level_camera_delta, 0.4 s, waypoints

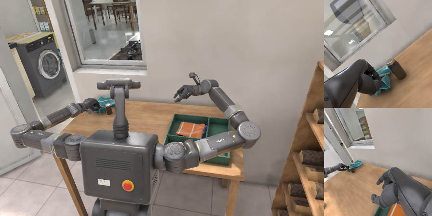R 39 634 1098, -77 64 -6, -8 0 100, 17, tips 15 24 124, 15 70 125, 7 43 74, -10 40 66, -21 39 59. L -493 796 1303, 21 83 52, -31 56 -77, 0, tips 15 -42 123, 17 -53 124, 7 -45 63, -10 -42 56, -22 -41 51. Base. Camera 1605, -3 53 85, 100 6 0

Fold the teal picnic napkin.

R500500500500500500499t500500500i500500500m500500500r500500500l501500500 L484461495497499501501t502491496i502509496m500500500r500500500l500500500 B500500500
